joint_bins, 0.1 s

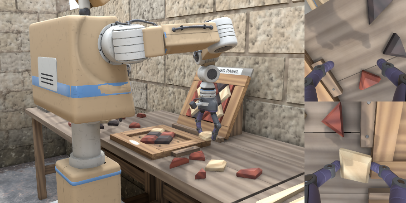R joints 98 15 -112 84 -70 8 72, 427 -171 147, 0 0 -100, 4 100 0, 52, tips 0 -35 146, 0 34 147. L joints 107 44 -125 120 -67 2 48, 313 315 147, -6 2 -100, 40 92 0, 82, tips 0 50 146, 0 -49 147. Torso joints 538. Base. Camera -424 -1027 487, 56 81 -17, 82 -57 -1

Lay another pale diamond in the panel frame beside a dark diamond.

123 111 130 119 127 126 164 76 128 128 128 128 128 128 129 145 121 119 131 125 95 166 128 128 128 128 128 128 132 128 128 128
